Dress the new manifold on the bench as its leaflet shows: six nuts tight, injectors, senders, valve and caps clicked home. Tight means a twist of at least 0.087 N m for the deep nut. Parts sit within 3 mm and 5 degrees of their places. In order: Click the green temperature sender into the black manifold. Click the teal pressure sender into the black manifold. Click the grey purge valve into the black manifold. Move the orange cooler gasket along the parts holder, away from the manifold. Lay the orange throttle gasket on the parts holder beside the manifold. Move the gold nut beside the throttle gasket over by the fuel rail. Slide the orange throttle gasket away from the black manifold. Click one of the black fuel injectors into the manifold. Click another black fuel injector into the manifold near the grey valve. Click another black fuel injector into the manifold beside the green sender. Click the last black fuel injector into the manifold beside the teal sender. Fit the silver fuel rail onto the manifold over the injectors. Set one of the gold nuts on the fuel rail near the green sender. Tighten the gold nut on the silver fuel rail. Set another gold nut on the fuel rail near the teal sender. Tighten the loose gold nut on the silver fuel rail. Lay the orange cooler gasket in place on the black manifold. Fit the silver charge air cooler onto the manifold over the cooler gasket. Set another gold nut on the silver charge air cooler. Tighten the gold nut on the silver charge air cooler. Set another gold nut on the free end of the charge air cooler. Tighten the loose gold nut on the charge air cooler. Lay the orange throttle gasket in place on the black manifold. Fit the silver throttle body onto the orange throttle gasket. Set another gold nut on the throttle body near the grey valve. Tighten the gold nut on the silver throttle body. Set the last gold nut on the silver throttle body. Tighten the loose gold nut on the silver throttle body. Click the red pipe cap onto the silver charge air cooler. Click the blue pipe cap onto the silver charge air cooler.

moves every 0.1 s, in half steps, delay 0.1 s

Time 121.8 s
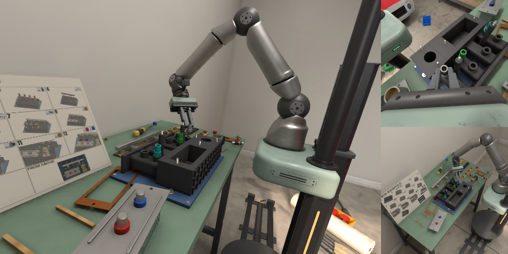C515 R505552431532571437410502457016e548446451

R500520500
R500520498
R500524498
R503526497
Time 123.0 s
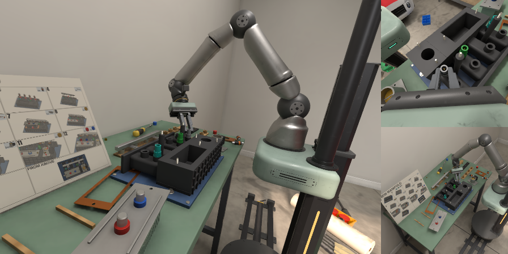C515 R505557430531571437409502458016e545448452

R500496502500500500510
R500496502500500500508
hold
hold
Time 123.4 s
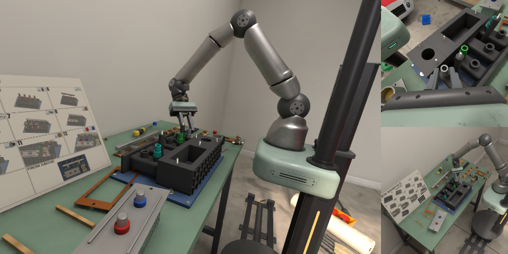C515 R505556431531571437409502458024e545448452

hold
hold
R493484513
R482466523
R466452513
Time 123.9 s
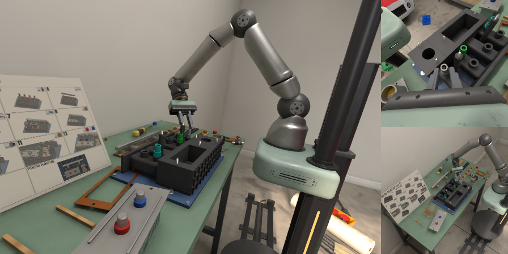C515 R504554433531571437409502458024e546448452

R454446487500498500476
R444452448501496502500e495500470
R443468417502494509500e492500457
R445484401506486520500
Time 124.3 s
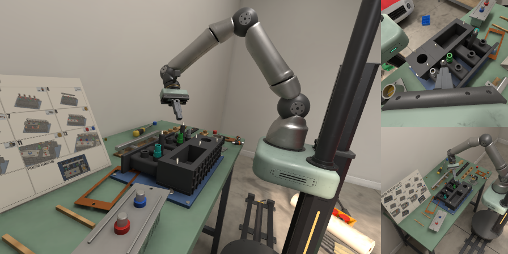C515 R493543426531572438410501456000e546447449

R449496400511476531500
R452504398514470538500
R454508397514466538500
R454512397516464537500
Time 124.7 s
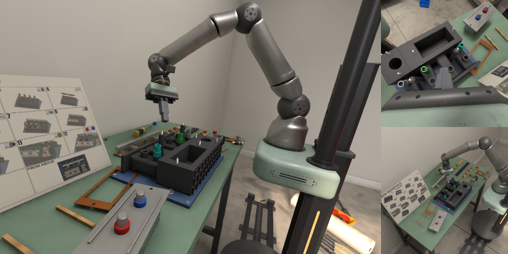C515 R482543404524583450422486439000e545447439

R456518397517464535500e491512432
R459522396517462533500
R460526398519462531500
R462532401522462530500
